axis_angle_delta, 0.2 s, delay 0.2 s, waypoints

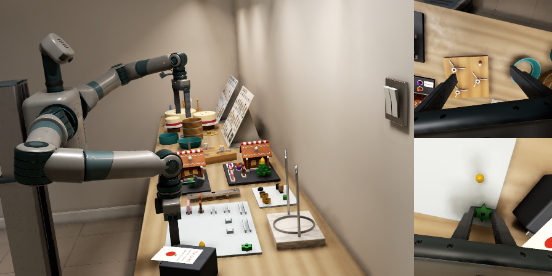R 431 -599 21, 0 0 -100, -2 -100 0, 39. L 553 449 226, 0 0 -100, -28 96 0, 128. Base. Camera 411 -1873 643, 10 97 -23, 99 -13 -8

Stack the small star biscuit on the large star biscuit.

right position: 0.0 0.2 0.8; rotation: 0.81 0.57 -0.15 0.1; gripper: 3.7
left position: 0.0 0.1 -0.1; rotation: 0.53 -0.01 -0.85 0.5
base: 0.0 0.0 0.0
